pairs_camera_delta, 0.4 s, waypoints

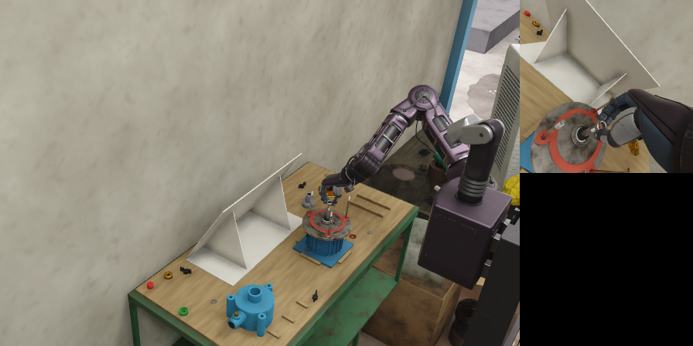R 221 89 1784, -2 81 58, -80 -37 48, 13, tips 13 26 105, 20 51 105, 6 51 105, -9 36 47, -18 35 42. Base. Camera 1238, 5 -84 -54

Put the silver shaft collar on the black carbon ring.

position x=-1 y=+22 z=+14 rotation rx=+0.0 ry=+0.0 rz=+0.0 grip=-13 thumb thumb_x=+1 thumb_y=+12 thumb_z=-3 index index_x=-1 index_y=-6 index_z=-2 middle middle_x=+0 middle_y=-6 middle_z=-3 ring ring_x=+0 ring_y=+0 ring_z=+0 little little_x=+0 little_y=+0 little_z=+0
